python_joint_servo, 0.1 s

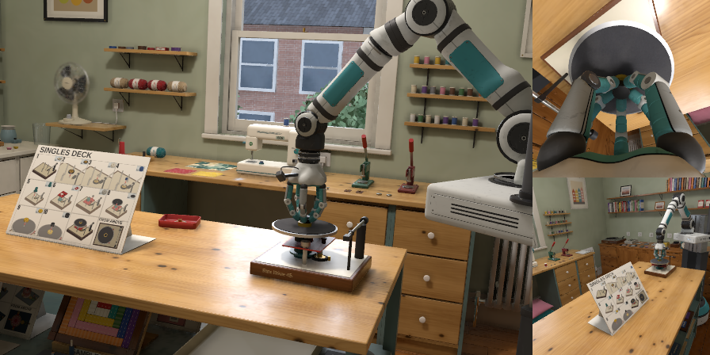R joints -18 37 102 0 41 73, 572 171 155, 0 0 -100, 58 -81 0, 23, tips 0 -19 146, 19 -6 146, 11 16 146, -12 16 146, -18 -6 146. Torso joints 781. Base. Camera -571 1287 538, 75 -64 -17, -64 -77 5
arm.servo_j([-0.321, 0.641, 1.786, -0.004, 0.713, 1.276])
arm.gripper.move(0.023)
arm.move_thumb(0.000, -0.019, 0.146)
arm.move_index(0.019, -0.006, 0.146)
arm.move_middle(0.011, 0.016, 0.146)
arm.move_ring(-0.012, 0.016, 0.146)
arm.move_little(-0.018, -0.006, 0.146)
torso.move(0.781)
base.move(0.000, 0.000, 0.000)

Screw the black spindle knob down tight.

arm.servo_j([-0.321, 0.641, 1.783, -0.003, 0.719, 1.738])
arm.gripper.move(0.008)
arm.move_thumb(0.000, -0.008, 0.141)
arm.move_index(0.003, 0.001, 0.137)
arm.move_middle(0.002, 0.002, 0.138)
arm.move_ring(-0.003, 0.004, 0.138)
arm.move_little(-0.002, -0.003, 0.137)
